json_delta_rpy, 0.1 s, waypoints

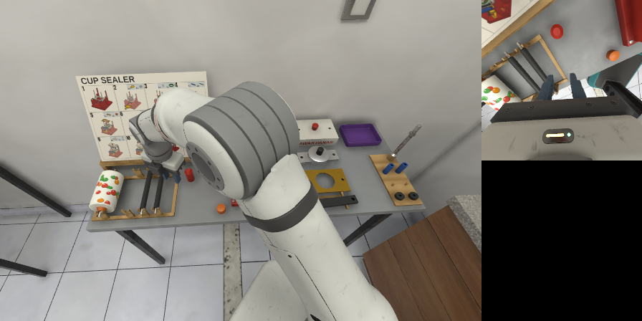R 157 594 137, 0 0 -100, 27 -96 0, 32. Base. Head 36 53. Camera -17 193 736, 48 35 -80, 59 -81 0

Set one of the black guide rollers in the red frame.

{"arm": {"position": {"x": -32.9, "y": 50.1, "z": -17.0}, "rotation": {"roll": 0.3, "pitch": 0.1, "yaw": 13.2}}, "base": {"forward": -0.4, "left": 0.0, "turn_left": 0.1}, "head": {"pan": -0.4, "tilt": 0.0}}
